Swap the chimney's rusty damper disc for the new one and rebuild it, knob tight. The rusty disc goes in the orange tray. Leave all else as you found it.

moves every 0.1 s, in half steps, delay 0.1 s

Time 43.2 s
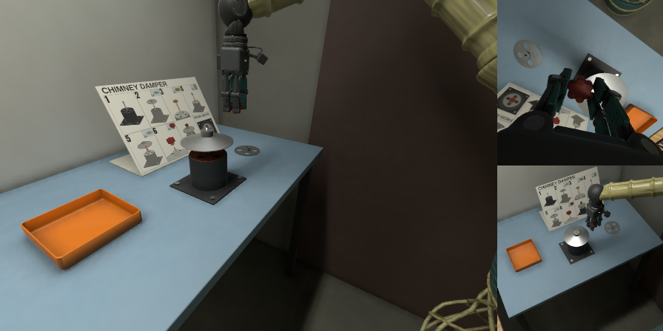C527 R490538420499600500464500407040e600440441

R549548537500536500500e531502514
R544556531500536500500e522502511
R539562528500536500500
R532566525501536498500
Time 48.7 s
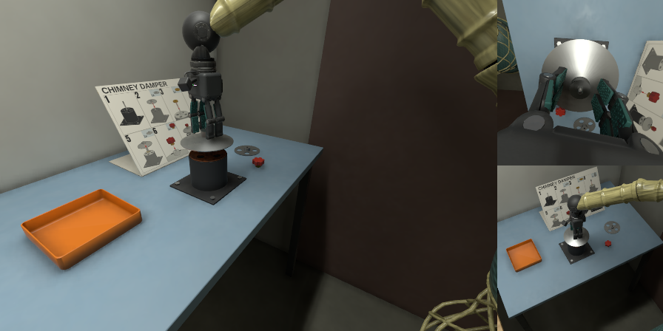C527 R469551403499600500429499570056e574437420

R500500500
hold
hold
R501498498500500500463
hold
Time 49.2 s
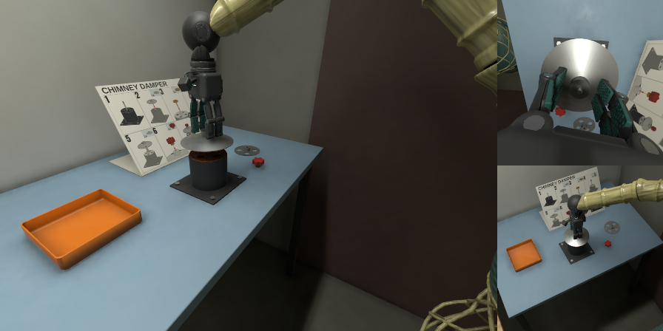C527 R469551403500600500429499570056e574438420

hold
hold
hold
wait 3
R500472500
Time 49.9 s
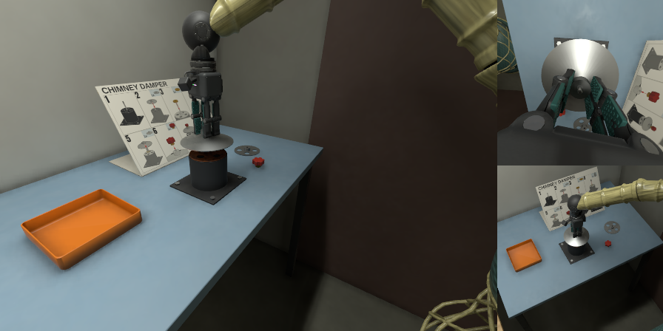C527 R469551403500600500429500570030e574438420

R500446500
R500432500e521478494
R499436496500502500500e517476487
R498444474500514500500e512480483
